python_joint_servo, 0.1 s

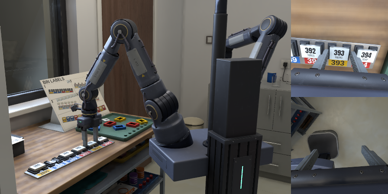R joints -14 -4 -15 111 -22 74 6, 337 -290 223, 0 0 -100, 0 -100 0, 110. L joints 18 13 -40 120 -5 33 -17, 236 472 33, 0 0 -100, 59 -81 0, 55. Torso joints 488. Base. Camera -1039 677 523, 92 -34 -22, -34 -94 0
right.servo_j([-0.251, -0.065, -0.257, 1.937, -0.382, 1.288, 0.107])
right.gripper.move(0.110)
left.servo_j([0.323, 0.233, -0.697, 2.100, -0.081, 0.568, -0.295])
left.gripper.move(0.055)
torso.move(0.488)
base.move(0.000, 0.000, 0.000)

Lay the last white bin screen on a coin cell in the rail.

left.servo_j([0.303, 0.209, -0.708, 2.096, -0.103, 0.594, -0.276])
